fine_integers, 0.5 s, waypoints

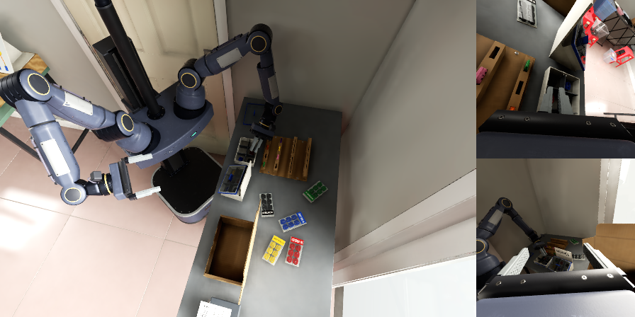R 385 -220 393, 39 91 -16, 90 -41 -12, 110. L 417 231 53, 14 -73 -67, -73 -53 43, 11. Base. Camera 869 -263 1131, -38 32 -87, 70 71 -4
38533,-21957,39337,-16825,-9665,-13227,11000,41711,23111,5286,22022,-8871,5689,1066,0,0,0

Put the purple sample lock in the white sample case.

38515,-21986,39341,-16818,-9670,-13239,11000,45161,31948,9162,22822,-11293,7533,2443,-9,-10,4
